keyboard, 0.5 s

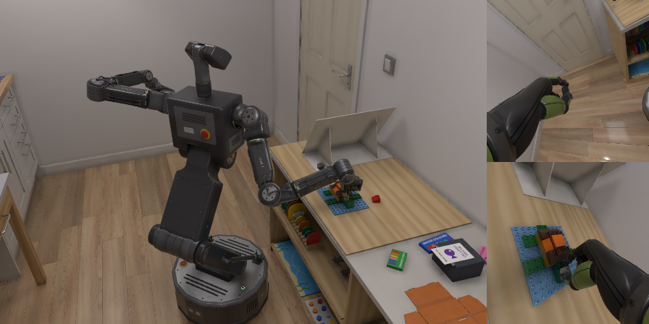R 390 1051 1402, 2 100 -1, 57 0 82, 4, tips 13 33 124, 20 60 126, 7 45 63, -11 43 56, -22 41 51. L -435 886 2037, 1 100 2, -79 1 -61, 0, tips 33 -78 94, 29 -110 121, 5 -41 64, -9 -38 59, -22 -37 54. Base. Camera 1118, -2 52 85, 100 5 0

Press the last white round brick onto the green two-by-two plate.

R> d5 r64 w44 e2 z9 thumb 1 -5 0 index -4 6 0 middle -1 -1 9 ring 1 -4 6 little 1 -2 5
